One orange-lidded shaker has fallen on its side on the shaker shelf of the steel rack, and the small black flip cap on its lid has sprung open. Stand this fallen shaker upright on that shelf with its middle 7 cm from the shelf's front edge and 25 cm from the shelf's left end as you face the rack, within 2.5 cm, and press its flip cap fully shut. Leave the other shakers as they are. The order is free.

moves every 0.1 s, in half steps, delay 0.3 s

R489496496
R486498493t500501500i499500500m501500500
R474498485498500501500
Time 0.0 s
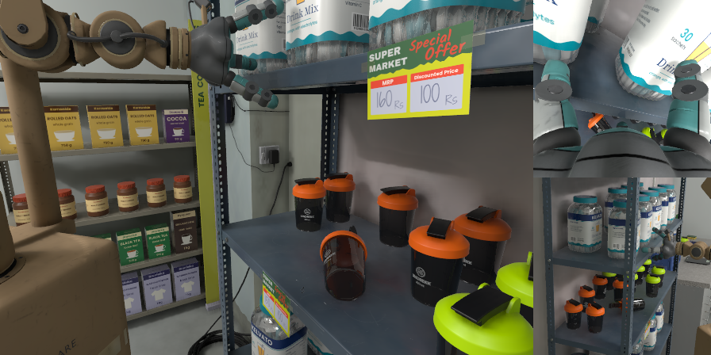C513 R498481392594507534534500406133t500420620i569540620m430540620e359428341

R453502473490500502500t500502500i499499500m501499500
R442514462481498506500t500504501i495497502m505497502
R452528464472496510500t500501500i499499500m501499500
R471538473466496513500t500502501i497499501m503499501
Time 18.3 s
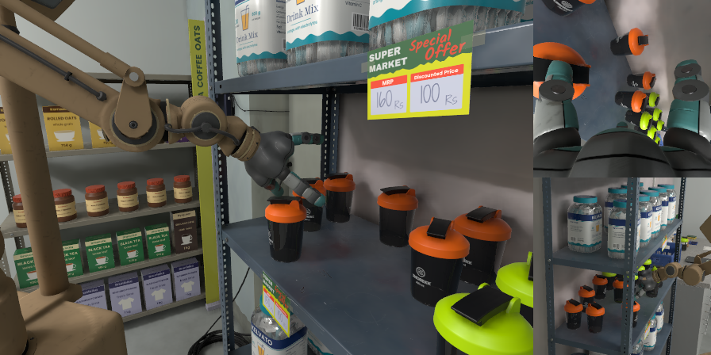C513 R516534401578551537562446444133t500423621i569540620m431540620e384461351

R509512500t500493497
R506500499493502494500t500492496
R501486493495502498500t500492496
R494470472497500499500t500493496
R484460444502500499500t500499500
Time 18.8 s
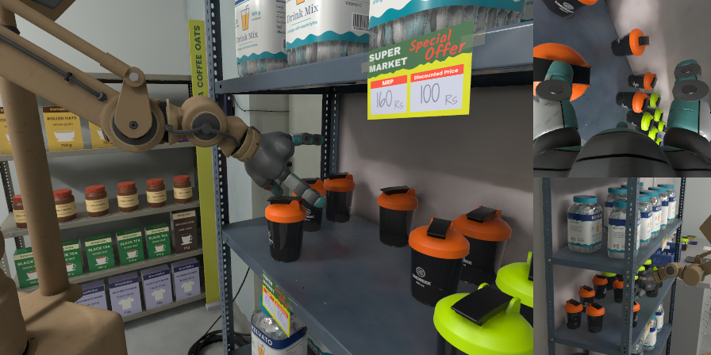C513 R516535401577552538563447443133t500423621i569540620m431540620e384461351

R481470417502500499500t500503502
R483484402
R487492412500500500500
R492494432t500502501
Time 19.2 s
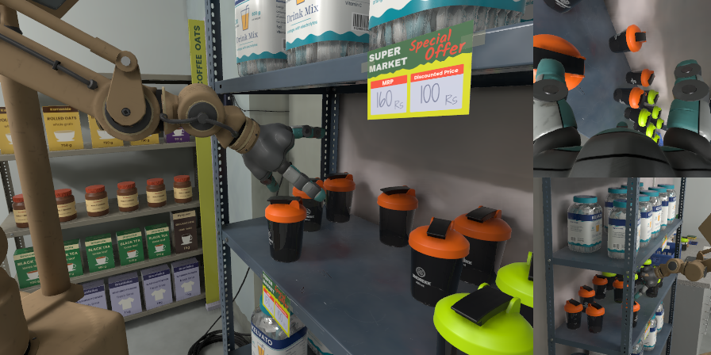C513 R515530396577552537564448443133t500415617i569540620m431540620e378461349

R496496462
R498500486
R499500498
hold
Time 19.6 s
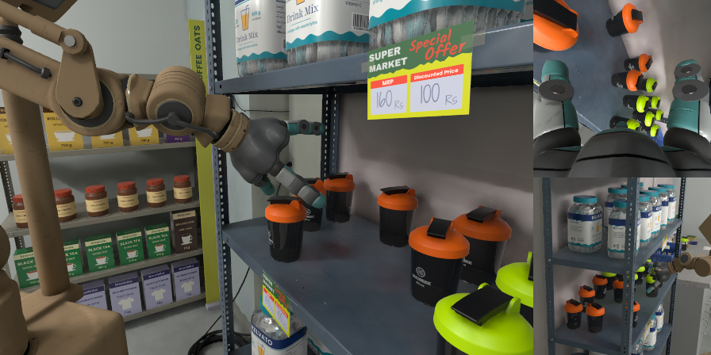C513 R512527378576552538564448443133t500419619i569540620m431540620e370462350

hold
hold
hold
hold
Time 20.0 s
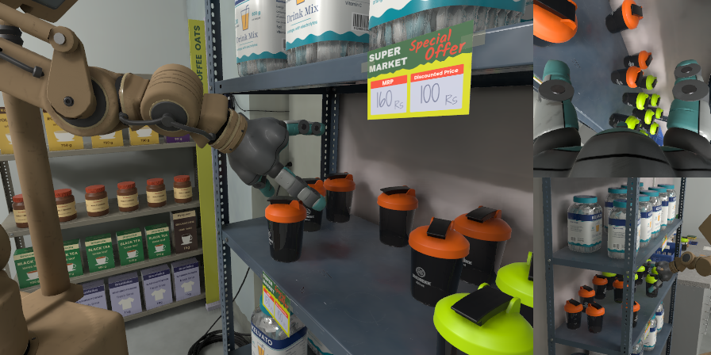C513 R512527376577552538564448443133t500420620i569540620m431540620e370462350

hold
hold
hold
hold
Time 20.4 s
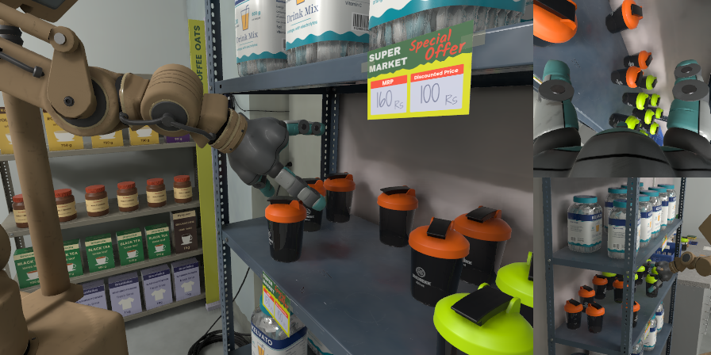C513 R512527376577552537564448443133t500420620i569540620m431540620e370462350

hold
hold
hold
hold
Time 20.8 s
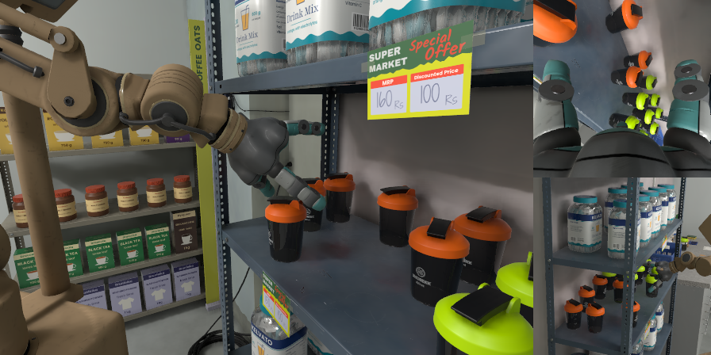C513 R512527376577552537564448443133t500420620i569540620m431540620e370462350

done
